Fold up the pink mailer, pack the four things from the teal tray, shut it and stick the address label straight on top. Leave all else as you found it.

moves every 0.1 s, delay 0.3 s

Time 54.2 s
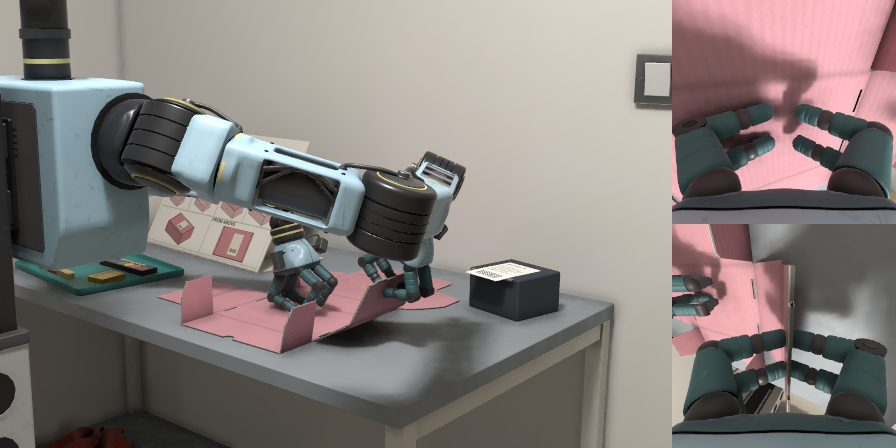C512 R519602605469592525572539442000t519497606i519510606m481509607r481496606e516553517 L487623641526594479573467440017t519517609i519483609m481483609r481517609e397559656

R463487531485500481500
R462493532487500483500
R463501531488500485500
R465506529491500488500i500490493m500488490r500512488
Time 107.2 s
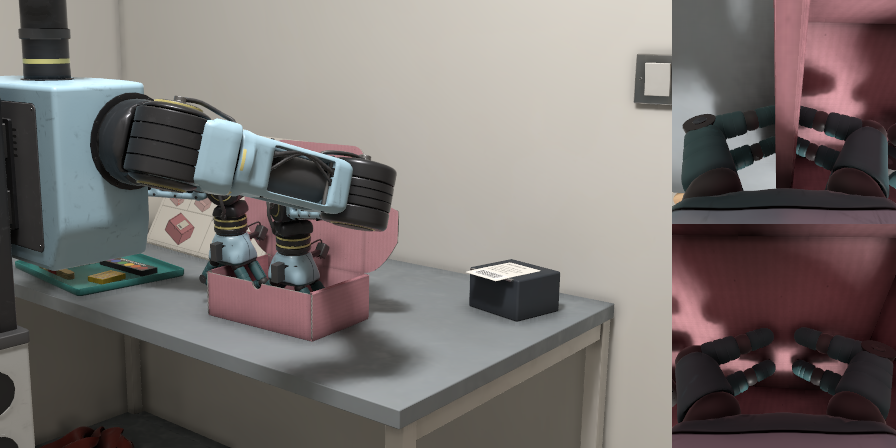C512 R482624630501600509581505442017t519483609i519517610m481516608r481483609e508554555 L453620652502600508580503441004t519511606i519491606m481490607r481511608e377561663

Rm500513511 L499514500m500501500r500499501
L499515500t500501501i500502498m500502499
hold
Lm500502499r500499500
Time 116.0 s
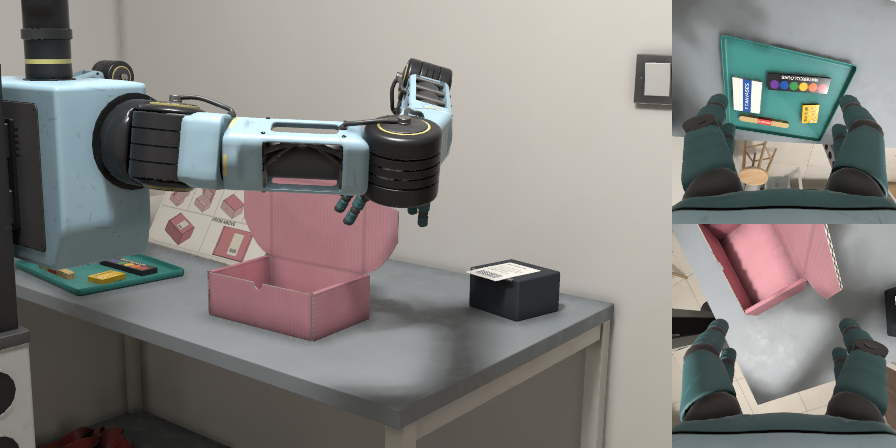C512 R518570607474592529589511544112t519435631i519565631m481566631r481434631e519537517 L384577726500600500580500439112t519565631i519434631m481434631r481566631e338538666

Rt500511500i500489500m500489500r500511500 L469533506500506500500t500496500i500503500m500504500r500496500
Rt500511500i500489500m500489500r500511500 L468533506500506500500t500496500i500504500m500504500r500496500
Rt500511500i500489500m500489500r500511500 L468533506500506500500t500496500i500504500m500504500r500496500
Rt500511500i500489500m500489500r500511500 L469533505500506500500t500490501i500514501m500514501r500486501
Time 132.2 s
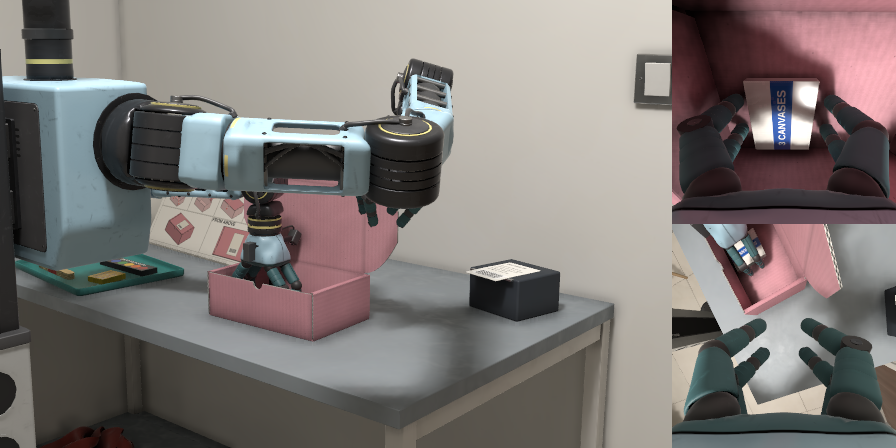C512 R519570606474592529589511544035t519474631i519525631m481525631r481475631e519537517 L468619640500600500579500439083t519549631i519450631m481450631r481550631e394561657

L496440500
L490434503t500494500i500506500m500505500r500494500
L474446514i500511500m500511500
L457464527t500494500r500494500
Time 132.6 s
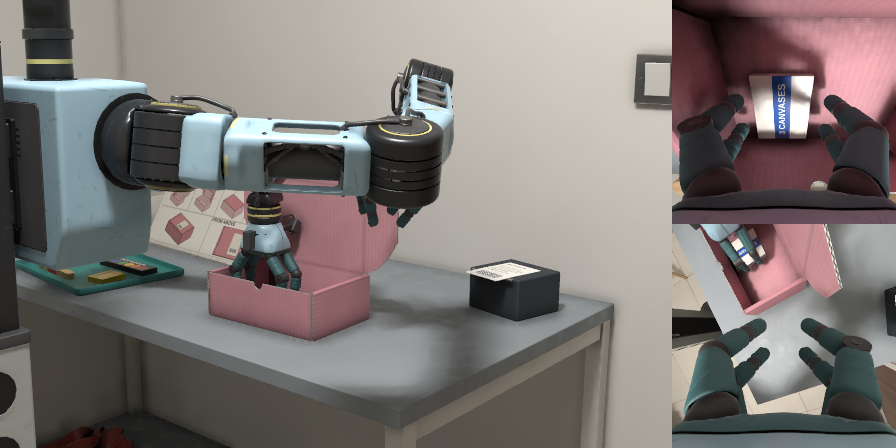C512 R519570606474592529589511544035t519474631i519525631m481525631r481475631e519537517 L468611639500600500579500439083t519549631i519451631m481451631r481549631e394559658

L441481538499499501500t500494501i500505500m500504500r500494501
L433491544i500503500m500503500r500494501
L429497546500499501500t500496500i500505500m500505500r500494500
L429500546500499501500i500501500m500502500r500498500
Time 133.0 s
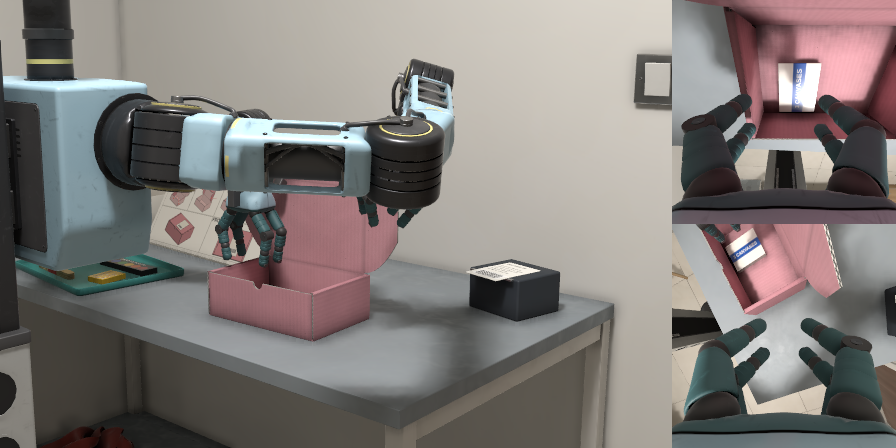C512 R519570606474592529589511544035t519474631i519525631m481525631r481475631e519537517 L460595645501600500579500439067t519543631i519460631m481459631r481544631e388553663

L429503546t500496499i500507499m500506499r500494499
L429506546500498501500t500501500i500499500m500499500r500500499
L430509547t500501500r500501500
L430512547
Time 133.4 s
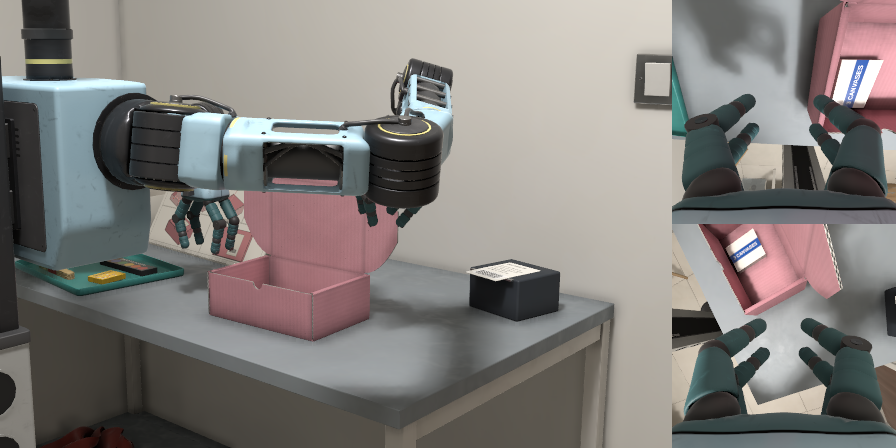C512 R519570607474592529589511544035t519474631i519525631m481525631r481475631e519537517 L437594660501600500580499440059t519538631i519463631m481462631r481538631e365550669

L431514547500499501500
L432515547
L433515546501498501500
L435514544
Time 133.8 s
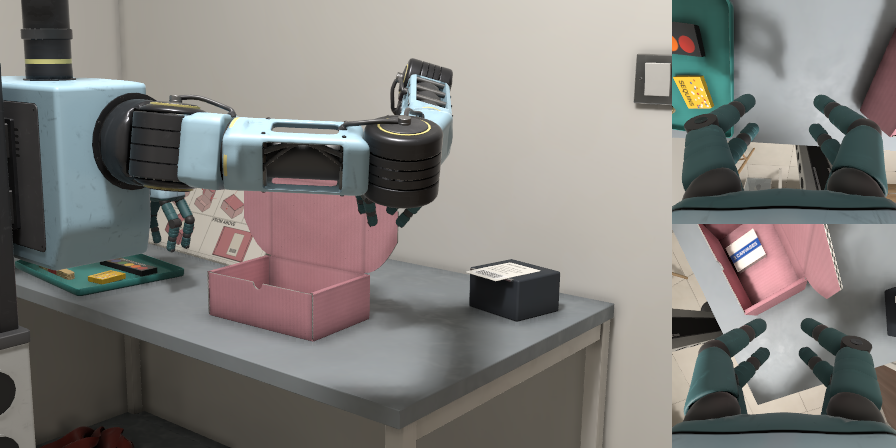C512 R519570607474592529589511544035t519474631i519525631m481525631r481475631e519537517 L415597675501600500581499441060t519538631i519462631m481462631r481538631e341546666

L445512537
L457509529
L474505517
L487502508500499500500
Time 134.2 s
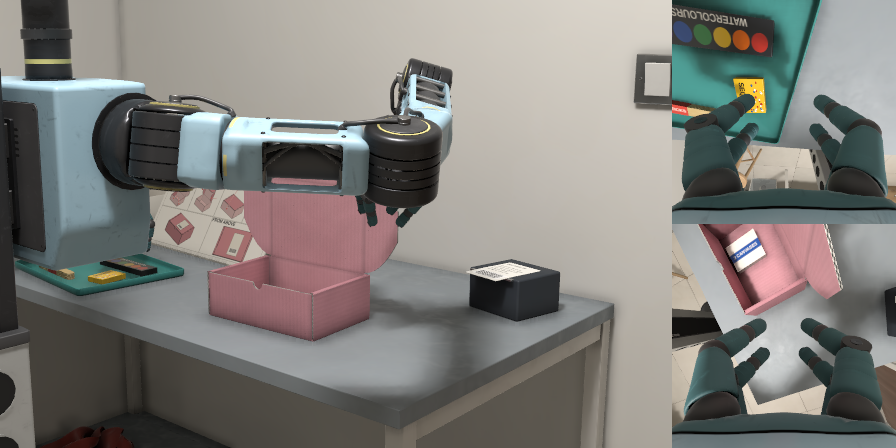C512 R518570607474592529589511544035t519474631i519525631m481525631r481475631e519537517 L393602690500600500582499443060t519538631i519462631m481462631r481539631e325540658

hold
hold
hold
hold
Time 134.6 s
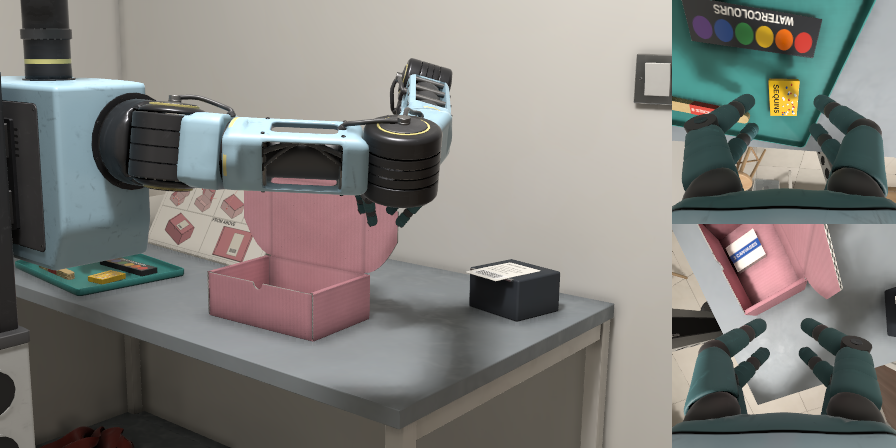C512 R518570607474592529589511544035t519474631i519525631m481525631r481475631e519537517 L384604696500600500582500443060t519538631i519462631m481462631r481539631e320537655

hold
L500499498
L501499498
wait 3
L500513499
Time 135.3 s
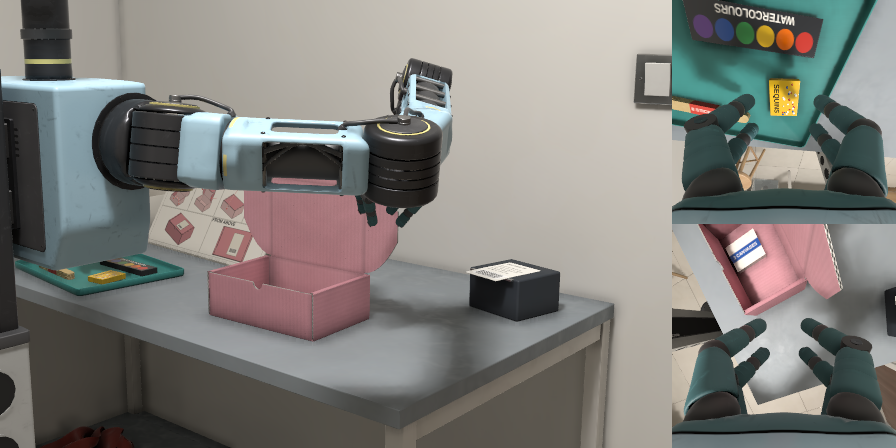C512 R518570607474592529589511544035t519474631i519525631m481525631r481475631e519537517 L384604696500600500583500444060t519538631i519462631m481462631r481539631e320537655

L500525498500501500500
L500531498
L500529499
L499525499
L499521499
